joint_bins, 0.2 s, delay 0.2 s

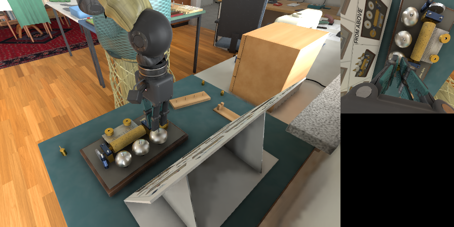R joints 138 22 20 107 -44 -44 111, 723 -218 123, 0 0 -100, -97 -25 0, 8. Torso joints 577. Base. Camera 1069 -359 470, -67 35 -65, 47 88 -1

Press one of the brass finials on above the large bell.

127 128 128 128 127 128 129 0 128 128 128 128
